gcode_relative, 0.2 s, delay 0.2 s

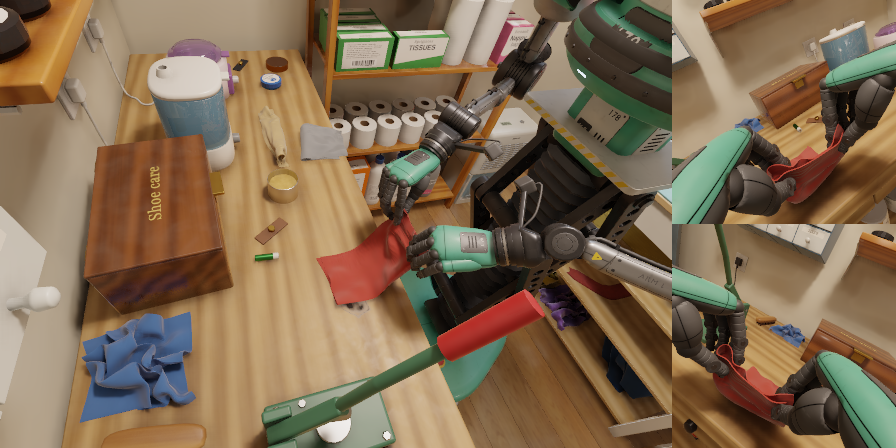R 363 -7 112, 24 34 -91, 92 21 32, 0, tips 16 41 125, 22 52 126, 4 48 124, -13 47 122, -27 49 110. L 359 84 113, 24 -34 -91, -92 22 -33, 0, tips 17 -45 123, 22 -57 126, 4 -53 124, -13 -50 121, -28 -52 109. Base. Camera 647 362 614, -24 -58 -78, -96 27 10

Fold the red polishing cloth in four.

T1 G91 G1 X-1.8 Y-9.1 Z28.2 A-0.2 B5.3 C0.2 S0.0
T2 G91 G1 X-2.9 Y-8.5 Z27.7 A0.2 B5.1 C0.1 S0.0
T2 M100 (index) 0.0 1.3 -0.5
T2 M100 (middle) 0.3 0.9 -0.8
T2 M100 (ring) 0.0 1.0 0.0
